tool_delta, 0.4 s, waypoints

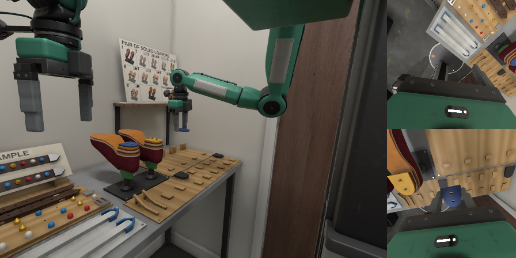R -50 143 819, 4 100 7, 54 -8 84, 48. L -227 52 336, 0 100 0, 7 0 100, 110. Base. Camera 353, 1 18 98, 100 -5 0

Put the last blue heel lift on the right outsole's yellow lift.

R533412492500500500490 L500500500500500500500 B500500500
